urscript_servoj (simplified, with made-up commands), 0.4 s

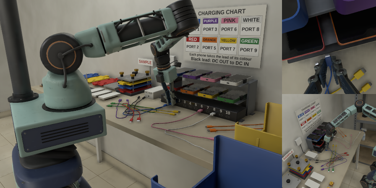R joints 18 75 70 96 -93 61 66, 580 248 35, 28 7 -96, 25 -97 0, 15. Torso joints 387. Base. Camera -117 -689 417, 47 84 -28, 87 -50 -3
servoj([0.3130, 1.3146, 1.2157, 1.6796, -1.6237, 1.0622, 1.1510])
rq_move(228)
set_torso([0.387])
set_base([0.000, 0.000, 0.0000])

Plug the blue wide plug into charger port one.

servoj([0.2912, 1.3259, 1.2111, 1.6195, -1.6098, 1.0604, 1.1114])
rq_move(255)
set_base([0.000, 0.000, -0.0001])
